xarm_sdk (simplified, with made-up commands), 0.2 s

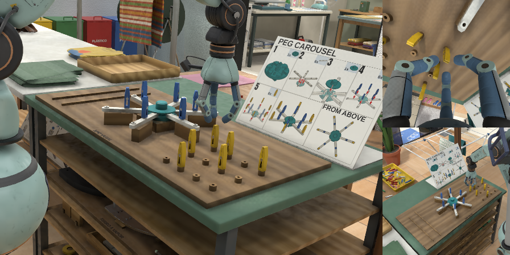R 495 -86 949, 1 0 -100, 100 0 1, 31, tips 0 -23 146, 21 12 147, -20 12 147. Base. Camera -295 -907 1302, 62 71 -32, 77 -63 8
arm.set_servo_cartesian([495.1, -85.6, 948.7, 179.3, 0.0, 90.1])
arm.set_gripper_position(186)
arm.move_thumb(0.0, -23.3, 146.3)
arm.move_index(20.6, 11.7, 146.7)
arm.move_middle(-20.4, 11.7, 146.7)
base.move(0.0, 0.0, 0.0)

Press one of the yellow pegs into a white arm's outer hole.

arm.set_servo_cartesian([495.3, -87.0, 926.7, 179.4, 0.0, 89.6])
arm.set_gripper_position(158)
arm.move_thumb(0.0, -20.3, 146.3)
arm.move_index(17.6, 9.7, 146.7)
arm.move_middle(-17.4, 9.8, 146.7)
